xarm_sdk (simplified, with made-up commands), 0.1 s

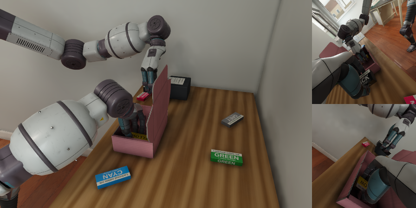R 748 74 28, 12 0 -99, 18 98 2, 41, tips 21 23 153, 30 84 155, 6 84 154. L 793 281 124, 11 -5 -99, 19 98 -3, 37, tips 21 -26 153, 30 -83 154, 6 -83 155. Base. Camera 889 -539 534, -9 85 -51, 100 9 -1
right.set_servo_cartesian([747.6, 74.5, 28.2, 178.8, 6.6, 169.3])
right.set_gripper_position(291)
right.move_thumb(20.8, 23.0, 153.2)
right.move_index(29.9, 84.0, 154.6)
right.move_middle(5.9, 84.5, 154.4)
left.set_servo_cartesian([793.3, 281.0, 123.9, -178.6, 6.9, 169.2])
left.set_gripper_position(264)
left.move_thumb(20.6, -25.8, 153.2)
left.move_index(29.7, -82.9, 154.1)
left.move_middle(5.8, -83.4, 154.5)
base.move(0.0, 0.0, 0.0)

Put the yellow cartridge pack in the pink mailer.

right.set_servo_cartesian([747.6, 74.5, 45.2, 178.7, 6.6, 169.3])
right.set_gripper_position(346)
right.move_thumb(20.8, 18.0, 153.2)
right.move_index(29.9, 90.0, 154.6)
right.move_middle(5.9, 89.5, 154.4)
left.set_servo_cartesian([793.2, 281.0, 124.1, -178.6, 6.9, 169.2])
left.set_gripper_position(157)
left.move_thumb(20.3, -37.0, 151.4)
left.move_index(29.6, -77.5, 153.4)
left.move_middle(6.0, -79.6, 153.9)
